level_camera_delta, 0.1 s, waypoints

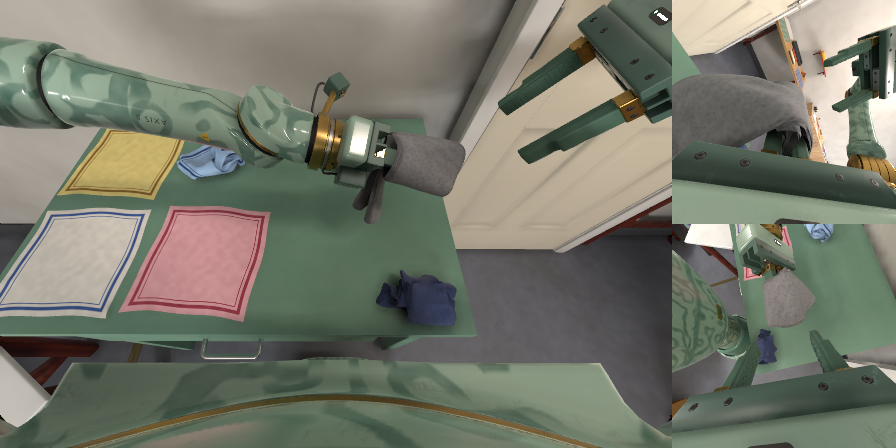R 208 192 238, -57 82 3, 5 0 100, 70. L 116 266 242, 96 27 -5, 20 -81 -55, 7. Base. Head 0 60. Camera 1303, 0 87 50, 100 0 0

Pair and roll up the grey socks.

R500501500500500499499 L500501500510502499494 B500500500 E500497
